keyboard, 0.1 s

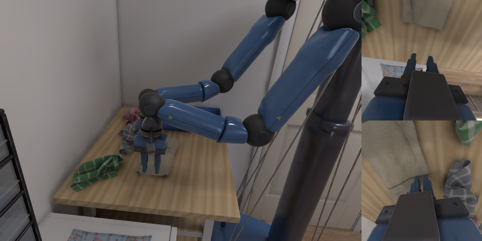R -101 553 842, 0 100 0, -98 0 17, 12. L -66 491 634, 0 100 0, 100 0 -10, 30. Base. Camera 583, 3 44 90, 100 -6 0

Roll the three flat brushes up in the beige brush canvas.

R> d7 r4 s1 z21
